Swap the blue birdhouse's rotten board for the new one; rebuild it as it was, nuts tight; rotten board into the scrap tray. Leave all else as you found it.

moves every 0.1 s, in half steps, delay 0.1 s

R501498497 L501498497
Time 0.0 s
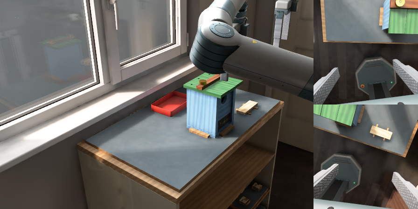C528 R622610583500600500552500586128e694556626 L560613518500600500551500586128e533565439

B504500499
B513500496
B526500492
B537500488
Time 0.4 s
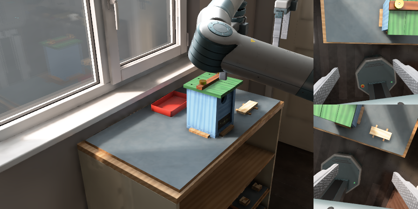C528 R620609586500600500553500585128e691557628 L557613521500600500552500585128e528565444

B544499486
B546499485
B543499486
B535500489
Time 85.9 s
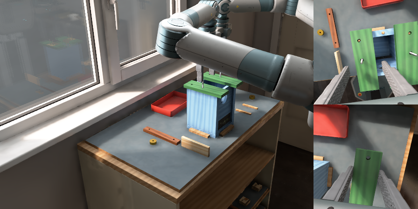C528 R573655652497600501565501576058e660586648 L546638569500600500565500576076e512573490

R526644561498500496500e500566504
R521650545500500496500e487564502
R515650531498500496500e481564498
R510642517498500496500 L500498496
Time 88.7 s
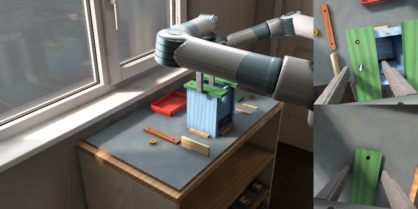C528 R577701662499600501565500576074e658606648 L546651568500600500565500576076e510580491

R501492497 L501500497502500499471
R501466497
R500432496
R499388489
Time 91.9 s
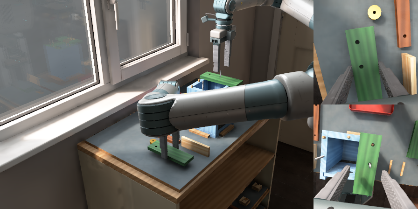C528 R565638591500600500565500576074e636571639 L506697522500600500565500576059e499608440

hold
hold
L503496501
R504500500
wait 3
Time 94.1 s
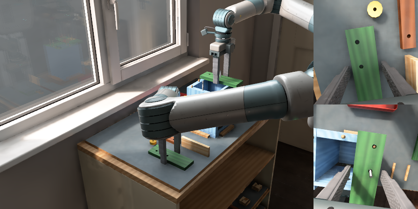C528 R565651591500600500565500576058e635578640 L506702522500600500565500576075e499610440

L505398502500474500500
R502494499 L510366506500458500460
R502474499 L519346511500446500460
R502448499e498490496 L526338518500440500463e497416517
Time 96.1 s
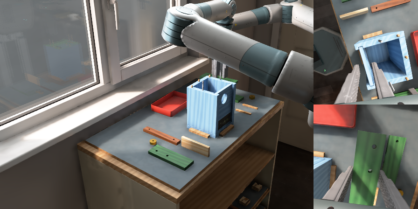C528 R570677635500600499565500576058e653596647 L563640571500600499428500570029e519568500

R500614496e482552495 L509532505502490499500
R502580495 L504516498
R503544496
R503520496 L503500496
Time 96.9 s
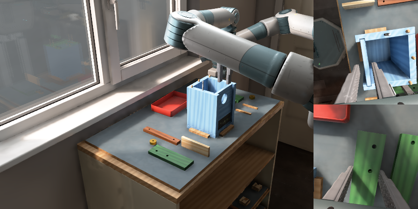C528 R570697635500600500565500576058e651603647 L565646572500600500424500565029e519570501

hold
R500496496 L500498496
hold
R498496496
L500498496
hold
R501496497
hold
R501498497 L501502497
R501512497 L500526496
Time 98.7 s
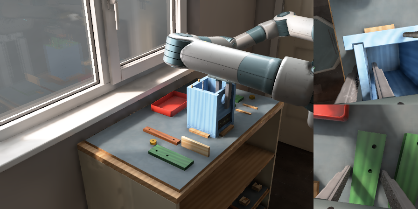C528 R570702635500600500565500576074e650606646 L565678572500600500424500565029e517591505

L500522496500500500471
hold
hold
L501498497
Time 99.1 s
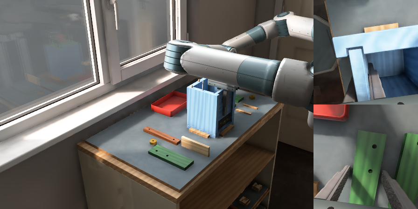C528 R570702635500600500565499576074e650606646 L565683572500600500424500565011e517592505

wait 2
L501492497
L501466497
L501432497
L501392497
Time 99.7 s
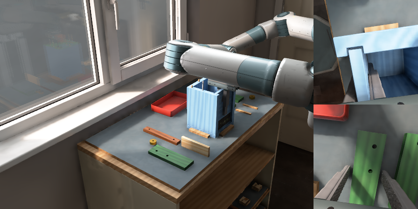C528 R570702635501600500565499576074e650606646 L565680572500600500424500565011e517590505

R501492497 L500362496
R501470497501504502500 L501344497
R501440497501510502500 L498338496
R501402497500524500500 L494336496500502500500e510408480
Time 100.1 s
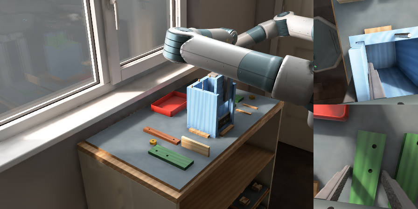C528 R570701635500600500565500576074e650606646 L565662572500600500424500565011e517580503

R500370496500540500460 L483340492e509410472
R499348489500552500460 L447362485
R499338483500560500469 L407396476
R498338472500562500500e498422496 L370442468
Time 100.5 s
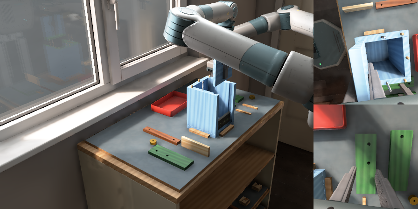C528 R570680634499600500581500559034e653595647 L560635571500600500424500565011e517564495

R495338461499562498500 L349480465
R494344445499562498500 L339504463
R494352427499562498500 L336514462
R493366406500562500500 L334516463
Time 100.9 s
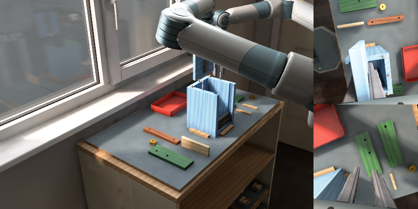C528 R569655628500600500596500528029e652582646 L536631566501600500424501565011e510567483

R491382387500562500500e455428475 L336518462
R488406366500562500500e442432470 L336518462
R486430354499564498500e430438464 L334518461
R486454343497564499500e421446460 L334518463
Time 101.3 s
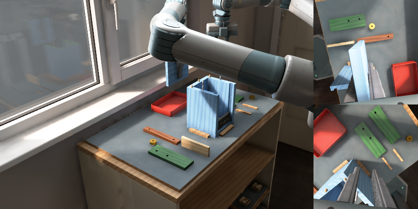C528 R567636610499600501600501493029e645570642 L510634561501600500424501566011e506572475

R486476339497564499500e414454454 L334518463
R485498337498562501500e407460449 L337516464
R487518342500562500500 L342516464
R489546370498558501500 L366514468
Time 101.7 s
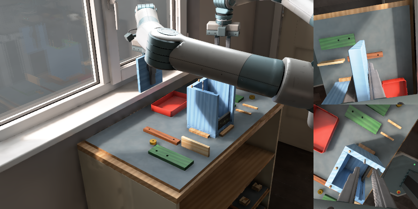C528 R564633585500600501591501459029e631563634 L483637555501600500424501566011e504576473

R493568406498552501500 L395510474
R497570446498536501500 L437504483
R501558475498520501500 L471500494
R505534491 L493498499
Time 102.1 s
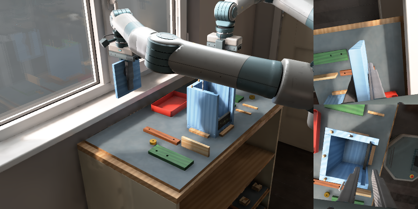C528 R563643570500600501577500437029e621565630 L466639551501600500424501565011e504578475

hold
hold
hold
hold
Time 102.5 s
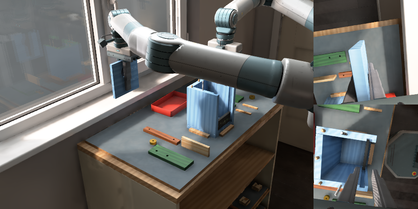C528 R563646569500600500576500435029e621566630 L465639551500600500424500565011e504578475

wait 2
R503498501 L505498502
hold
R501500502
hold
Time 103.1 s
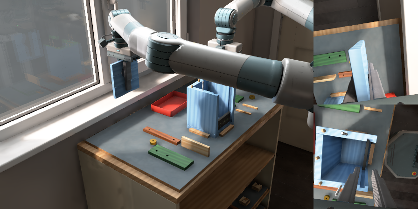C528 R563646570500600500576500435029e621566630 L466639552500600500424500566011e505578476

hold
R502498499
hold
R502512499
R502536499
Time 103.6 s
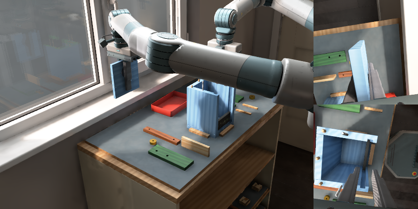C528 R563646570500600500576500435029e621567630 L466639552500600500424500565011e505578476

R500572500e484542503
R500606500e478566506
R500634500e477580507
R504652498e473596504
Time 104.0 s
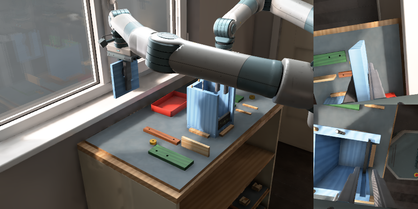C528 R562661570500600500576500435029e618575631 L466639552500600500424500565011e505578476

R504656498e473598499
R504648498498502501500 L504496498
R504626498
R504594498
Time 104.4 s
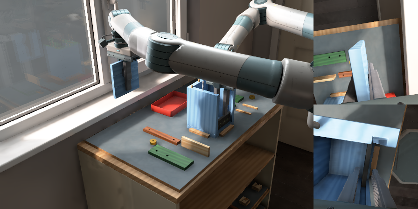C528 R562685570501600500576499435029e615590631 L466639552500600500424500565011e505578476

R504558498
R502528499
R502510499501500502471
hold
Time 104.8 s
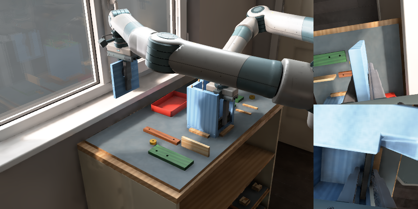C528 R563693570500600500576500435014e614596631 L466639552500600500424500565011e505578476

hold
hold
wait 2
R502482499
R502452499
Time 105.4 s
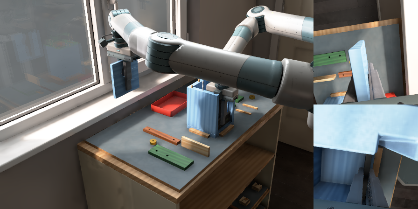C528 R563693570500600500576500435011e614596631 L466639552500600500424500565011e505578476

R500412500e507442501
R501378497
R501354497
R502342499
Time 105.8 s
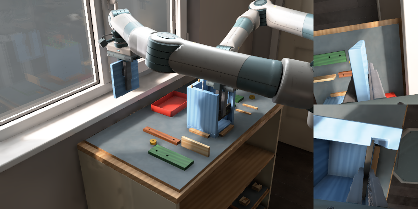C528 R563676570499600500576500435010e616585632 L466639552500600500424500565011e505578476

R502338499e523402493
R502336499
R499336503
R494336510501498497500
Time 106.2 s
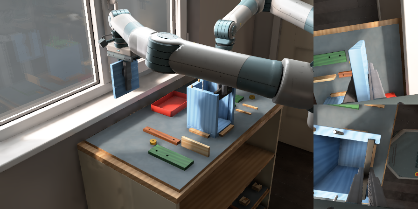C528 R562650570500600500576500435011e621569631 L466639552500600500424500565011e505578476

R476356533
R451390565e514460493
R428434596500498500500e504490498
R412476617e489514501
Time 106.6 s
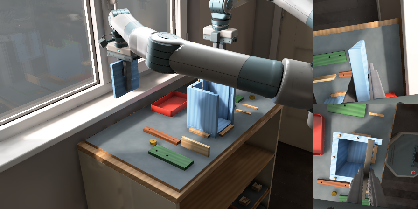C528 R556631578501600500576499435010e624561629 L466639552500600500424500565011e505578476

R404504629501498502500e478532500
R401520633e467540496
R403532632503498501500e457544489
R404540629
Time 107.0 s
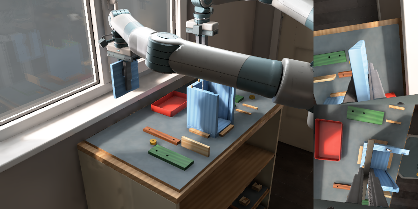C528 R540632599501600499577498436010e620565629 L466639552500600500424500565011e505578475

R407556626
R410572622504498503500
R418594612
R428612600504498503500
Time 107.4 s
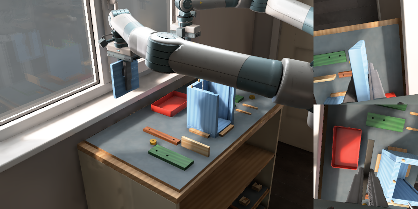C528 R525642619501600499578498437010e610575625 L466639552500600500424500565011e505578475

R440630584
R452646567504498503500
R465654548
R478656533
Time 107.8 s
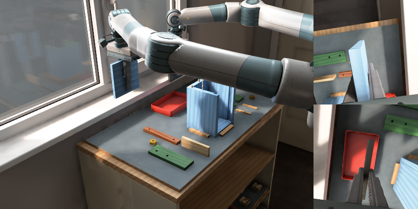C528 R516664631501600499578499438010e601589620 L466639552500600500424500565011e505578475

R489638519503498501500
R495610509
R499570503503498501500
R502536499
